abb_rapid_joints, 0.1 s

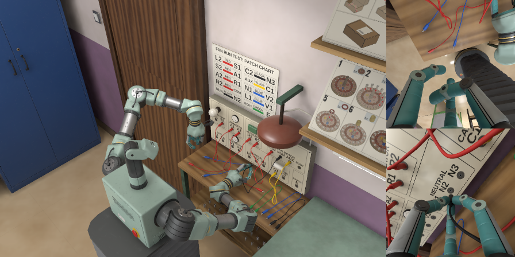R joints 58 14 -96 86 -7 -93 -47, 666 -20 90, 100 0 0, 0 0 -100, 6, tips 0 -11 146, 10 6 146, -9 6 147. L joints 123 33 -123 100 -90 87 -48, 501 190 229, 1 0 -100, 21 -98 0, 29, tips 0 -28 103, 17 -10 147, -17 -10 147. Torso joints 350. Base. Camera -456 -954 1551, 49 60 -63, 73 -68 -7
T_ROB_R: MoveAbsJ [57.6,13.8,-95.8,85.5,-7.2,-92.9,-47.3], vmax, fine, tool0;
T_ROB_R: g_MoveTo 6.1;
T_ROB_R: Set_thumb [0.0,-10.5,146.3];
T_ROB_R: Set_index [10.5,5.9,146.0];
T_ROB_R: Set_middle [-8.7,6.1,146.9];
T_ROB_L: MoveAbsJ [123.2,33.1,-123.3,100.2,-90.3,86.6,-48.0], vmax, fine, tool0;
T_ROB_L: g_MoveTo 28.9;
T_ROB_L: Set_thumb [0.0,-28.4,102.7];
T_ROB_L: Set_index [16.9,-9.6,146.8];
T_ROB_L: Set_middle [-17.0,-9.5,146.6];
Set_torso [349.7];
Set_base [0.0,0.0,0.0];

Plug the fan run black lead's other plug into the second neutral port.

T_ROB_R: MoveAbsJ [58.5,12.3,-96.1,81.1,-7.9,-90.4,-46.5], vmax, fine, tool0;
T_ROB_R: g_MoveTo 4.6;
T_ROB_R: Set_thumb [0.0,5.7,137.2];
T_ROB_R: Set_index [-8.7,-5.1,132.9];
T_ROB_R: Set_middle [12.6,-7.8,131.7];
T_ROB_L: g_MoveTo 28.8;
T_ROB_L: Set_thumb [0.0,-28.4,102.1];
T_ROB_L: Set_index [17.3,-9.8,146.4];
T_ROB_L: Set_middle [-17.1,-9.7,146.0];
Set_base [0.1,0.0,0.0];
